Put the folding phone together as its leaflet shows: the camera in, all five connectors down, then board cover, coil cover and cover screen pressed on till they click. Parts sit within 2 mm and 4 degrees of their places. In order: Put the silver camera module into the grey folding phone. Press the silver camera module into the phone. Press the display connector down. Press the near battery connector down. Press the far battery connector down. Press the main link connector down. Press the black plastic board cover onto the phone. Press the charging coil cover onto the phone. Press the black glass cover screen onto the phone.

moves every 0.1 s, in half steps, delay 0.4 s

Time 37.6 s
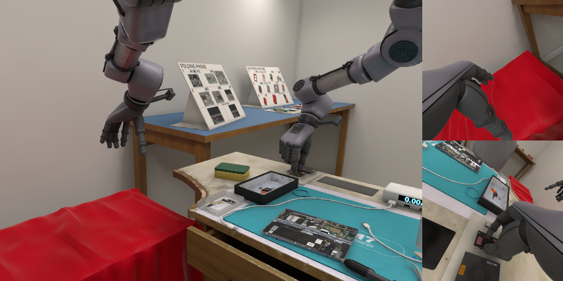C513 R570569468500600500419500441004t515533625i522561626m505543574r489540566l473538560e610479421 L447550454500600500572500431096t515512623i526395624m505394625r484394622l460398603e478463364

Rm500500497r500500497l500500497
Rm500500497r500500497l500500498
Rm500500497r500500497l500500498
hold
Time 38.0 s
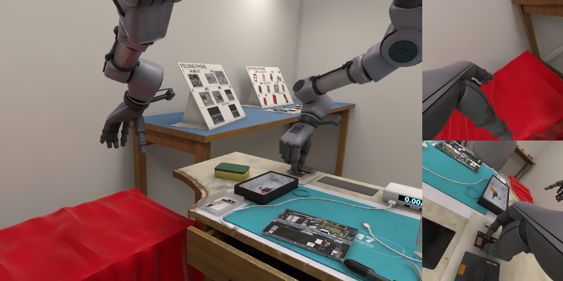C513 R570569468500600500419500441004t514533625i522561626m505543572r489540564l473538558e610479421 L447550454500600500572500431096t515512623i526395624m505394625r484394622l460398603e478463364

R500498498m500500497r500501497l500501498
R500490498
R499478494m500500497r500501497l500501498
R501466488
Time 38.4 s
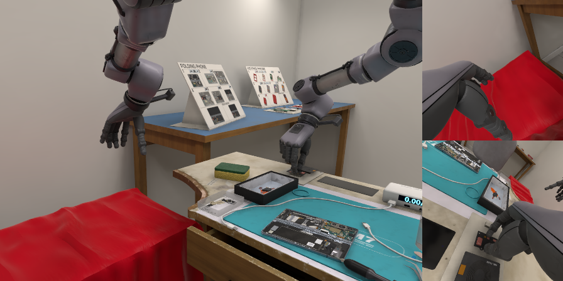C513 R570569468500600500419500441004t514533625i522561626m505543569r489540561l473538555e610479421 L447550454500600500572500431096t515512623i526395624m505394625r484394622l460398603e478463364

R499462467m500501497r500501498l500501498
R495464438500498500500
R494470415
R493482407498498502500
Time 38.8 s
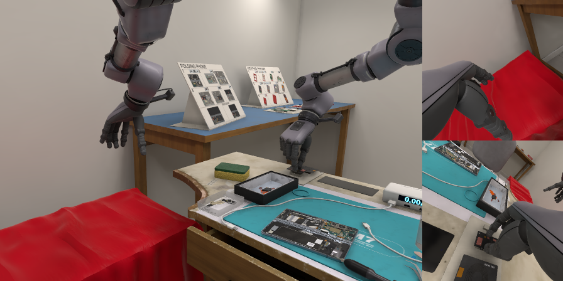C513 R570566467500600500419500441004t514533625i522561626m505543565r488541558l473539553e613478420 L447550454500600500572500431096t515512623i526395624m505394625r484394622l460398603e478463364

R490490402498496502500
R491496400
R491498400500498500500
R491500398500498500500
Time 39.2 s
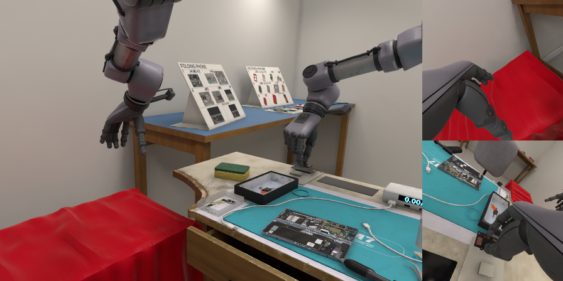C513 R569559453501600501420501440004t514533625i522561626m505544563r488542556l472540551e626473414 L447550454500600500572500431096t515512623i526395624m505394625r484394622l460398603e478463364

R491502400500496502500
R493502400
R493502400498498500500
R491502398498496500500
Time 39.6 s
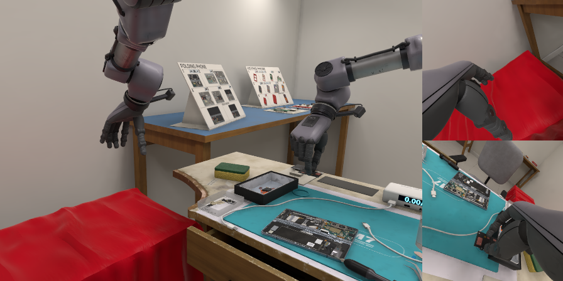C513 R567557431501600501421501438004t514533625i522561626m505544563r488542556l472540551e634471400 L447550454500600500572500431096t515512623i526395624m505394625r484394622l460398603e478463364

R491506400
R492514402500496500500
R492520412
R492522423
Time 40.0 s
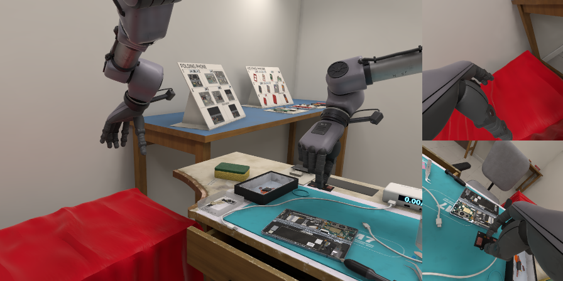C513 R565558408500600500423500437004t514533625i522561626m505544563r488542556l472540551e636473381 L447550454500600500572500431096t515512623i526395624m505394625r484394622l460398603e478463364

R495518446500498500500
R499514467
R499508484500498500500
R499504494
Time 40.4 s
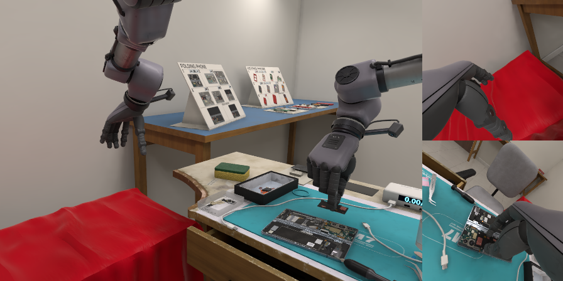C513 R564561388500600500424500435004t514533625i522561626m505544563r488542556l472540551e628474356 L447550453500600500572500431096t515512623i526395624m505394625r484394622l460398603e478463364

hold
hold
R500502500
R500514502
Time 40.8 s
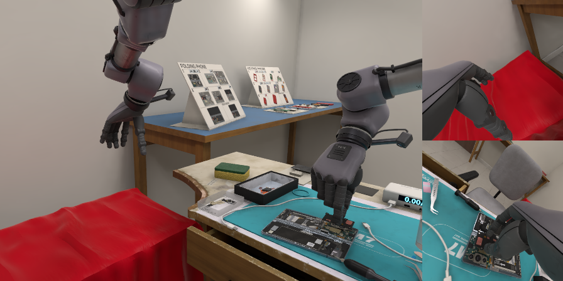C513 R563564381500600500425500434004t514533625i522561626m505544563r488542556l472540551e623474347 L447550454500600500572500431096t515512623i526395624m505394625r484394622l460398603e478463364

R500526502
R500524502498502498500
R500516500
R500512500500500500500
R500510500
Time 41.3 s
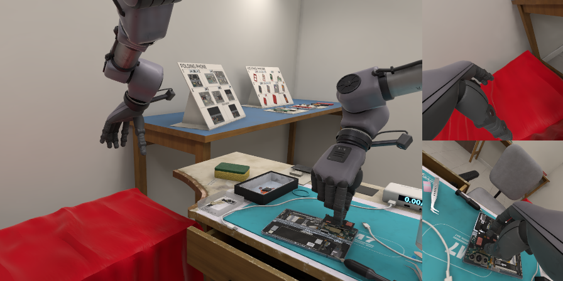C513 R563565381500600500425500434004t514533625i522561626m505544563r488542556l472540551e622474347 L447550454500600500572500431096t515512623i526395624m505394625r484394622l460398603e478463364

R500510500
R500514500
R500516500
R500518500
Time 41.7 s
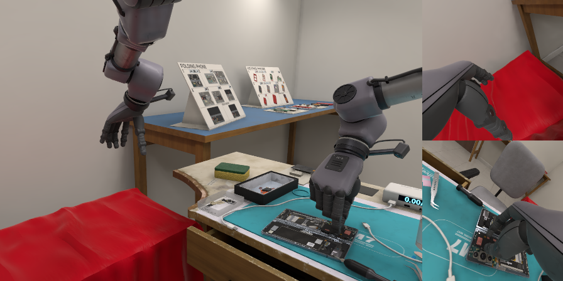C513 R563569381500600500425500434004t514533625i522561626m505544563r488542556l472540551e621476348 L447550454500600500572500431096t515512623i526395624m505394625r484394622l460398603e478463364

hold
hold
R502510500
R502502500
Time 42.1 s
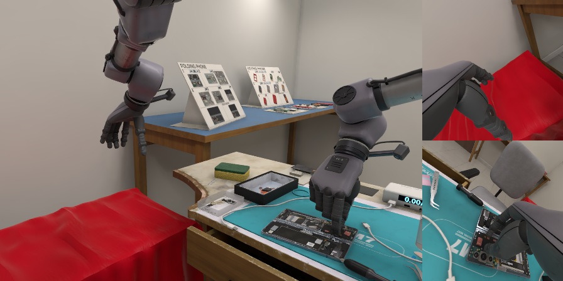C513 R563570381500600499425500434005t514533625i522560626m505544563r488542556l472540551e620476349 L447550454500600500572500431096t515512623i526395624m505394625r484394622l460398603e478463364

hold
hold
R500502500r500501500l500501500
R500498500t502507498i500494498m500500501r500500501
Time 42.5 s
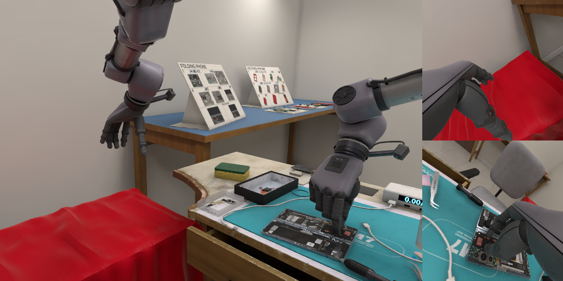C513 R563570381500600499425500434005t514533625i522560626m505544563r488542556l472540551e620476348 L447550454500600500572500431096t515512623i526395624m505394625r484394622l460398603e478463364

R500492500t501499499i500502499m500499505r500499505l500499504
R500482500t501490500i501509500m500498508r500498508l501497506
R501476504t501488500i501511500m500499508r500500507l500499506
R504474521m500500506r500499505l500499505
R507472542m500501504
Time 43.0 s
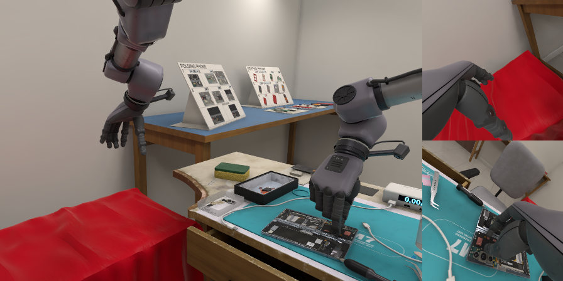C513 R563569381500600500425500434005t514533625i522561626m505544564r488542557l472540551e621476348 L447550454500600500572500431096t515512623i526395624m505394625r484394622l460398603e478463364

R514470570500502500500
R516470587
R518476598500502500500
R519484604
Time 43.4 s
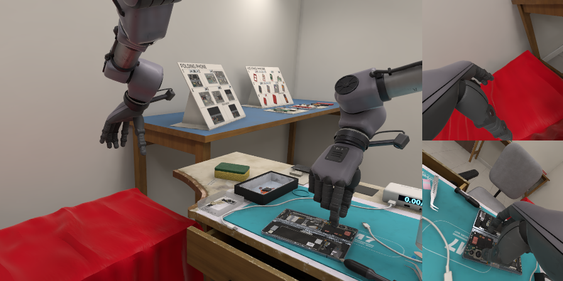C513 R564564384500600500425500434020t515522624i523572625m505543573r489541565l473538559e623475349 L447550453500600500572500431096t515512623i526395624m505394625r484394622l460398603e478463364

R518492608500502500500
R518498608
R518500606500502500500
R519500604
